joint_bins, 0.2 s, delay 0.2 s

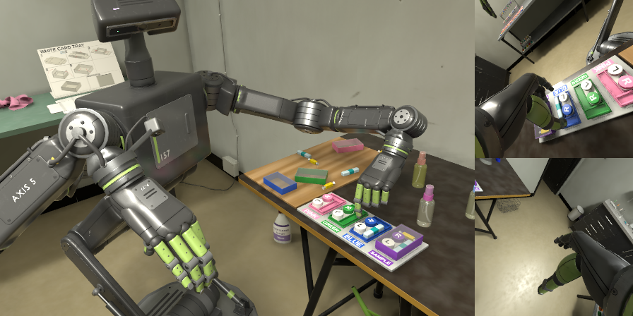R joints 47 75 -12 131 78 -98 43, 381 -329 248, 0 0 -100, 100 0 0, 96, tips 15 -12 123, 21 106 124, 4 106 125, -13 107 122, -28 104 102. L joints 68 28 -50 58 95 -100 -84, 540 181 80, 0 1 -100, 35 94 1, 48, tips 15 -4 125, 15 -90 126, 6 -44 74, -9 -40 66, -21 -39 60. Torso joints 300. Base. Camera 709 -628 620, -51 74 -44, 84 53 -8

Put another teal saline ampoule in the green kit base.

128 128 128 128 128 128 128 255 128 128 128 128 128 128 128 128 128 128 128 128 128 128 128 97 173 147 178 136 153 163 128 128 128 128 128 128 128 128 128 128 128 128 128 128 128 128 128 128 128 128
